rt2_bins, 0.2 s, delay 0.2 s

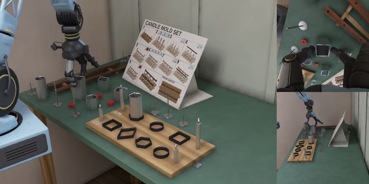R 508 396 95, 3 2 -100, 81 58 4, 51, tips 0 -38 176, 30 123 159, 0 36 178, -30 123 159. Base. Camera -111 -983 719, 50 75 -43, 82 -57 -5

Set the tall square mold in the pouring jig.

0 128 128 128 128 128 128 186 128 130 128 128 128 128 128 126 128 128 128 128 128 128 128
